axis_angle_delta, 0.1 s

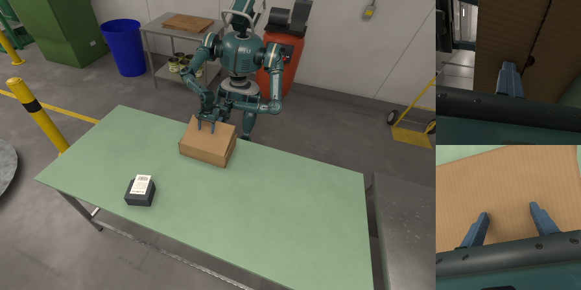R 592 -20 988, 17 0 -99, 0 -100 0, 70. L 491 16 951, 99 -1 -11, -11 -2 -99, 0. Base. Camera 1429 353 1857, -64 -23 -74, -36 93 2

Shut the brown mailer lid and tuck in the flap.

right position: -0.3 0.0 -0.9; rotation: -0.14 0.92 0.38 0.3
left position: 0.1 0.0 0.0; rotation: 0.05 -0.99 0.12 3.0; gripper: 0.0
base: 0.0 0.0 0.0
